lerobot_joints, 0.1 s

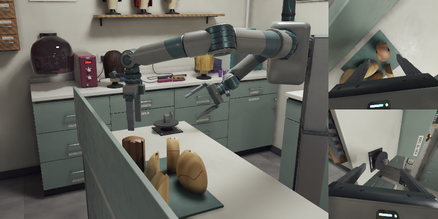R joints 46 26 -91 132 -11 -82 -17, 518 36 141, 77 39 -50, 45 23 86, 128. L joints 107 64 -123 71 -77 77 13, 611 624 222, -1 -1 -100, 16 -99 1, 99. Torso joints 844. Base. Camera 94 1742 635, 32 -91 -28, -94 -33 -1
{"right_j1.pos": 46.5, "right_j2.pos": 26.4, "right_j3.pos": -90.8, "right_j4.pos": 131.6, "right_j5.pos": -10.5, "right_j6.pos": -82.1, "right_j7.pos": -16.6, "right_grip.pos": 100, "left_j1.pos": 107.2, "left_j2.pos": 64.1, "left_j3.pos": -122.7, "left_j4.pos": 71.3, "left_j5.pos": -76.8, "left_j6.pos": 76.6, "left_j7.pos": 12.5, "left_grip.pos": 77, "t1.pos": 844.4, "forward.pos": 0.0, "left.pos": 0.0, "turn_left.pos": 0.0}

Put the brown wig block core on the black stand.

{"right_j1.pos": 46.5, "right_j2.pos": 26.4, "right_j3.pos": -90.8, "right_j4.pos": 131.6, "right_j5.pos": -10.6, "right_j6.pos": -82.1, "right_j7.pos": -16.6, "right_grip.pos": 100, "left_j1.pos": 104.9, "left_j2.pos": 64.0, "left_j3.pos": -122.6, "left_j4.pos": 71.1, "left_j5.pos": -77.0, "left_j6.pos": 74.1, "left_j7.pos": 12.5, "left_grip.pos": 77, "t1.pos": 844.4, "forward.pos": 0.0, "left.pos": 0.1, "turn_left.pos": 0.0}
